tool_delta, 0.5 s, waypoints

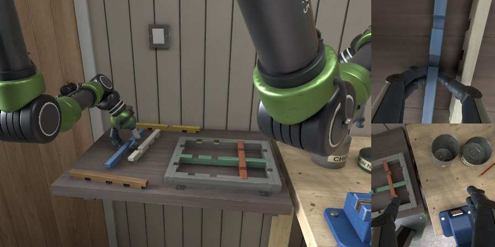R 367 252 670, 9 95 30, 95 1 -31, 126, tips 0 -75 146, 12 74 147, -12 74 147. L -217 446 899, -1 98 21, 98 6 -21, 14, tips 0 15 143, 12 -16 146, -12 -16 146. Base. Camera 464, 0 37 93, 100 1 0

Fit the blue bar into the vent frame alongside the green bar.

R500500500 L506499474500500500486t500483492i500516494m500516494 B500500500
